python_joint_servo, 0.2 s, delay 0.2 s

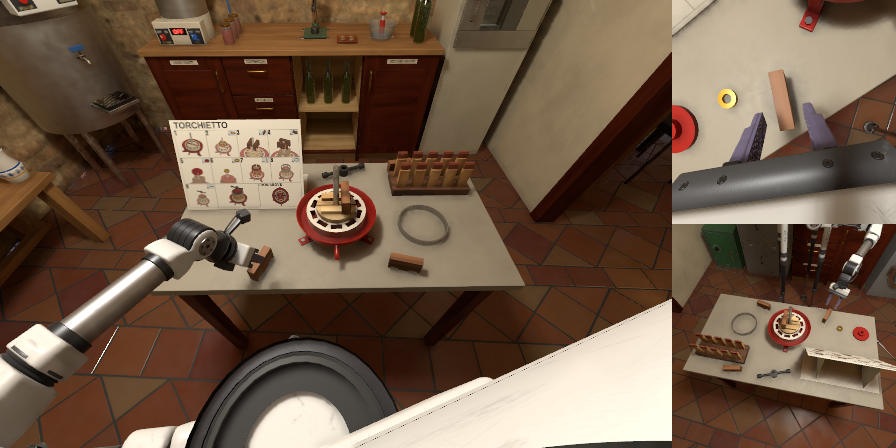R joints -84 88 103 126 101 55 -4, 667 71 106, 33 -28 -90, -65 -76 0, 46. Torso joints 690. Base. Camera 242 -24 696, 60 -21 -77, -33 -95 0
arm.servo_j([-1.460, 1.541, 1.798, 2.207, 1.760, 0.958, -0.074])
arm.gripper.move(0.046)
torso.move(0.690)
base.move(0.000, 0.000, 0.000)

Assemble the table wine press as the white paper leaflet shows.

arm.servo_j([-1.471, 1.535, 1.813, 2.199, 1.767, 0.951, -0.056])
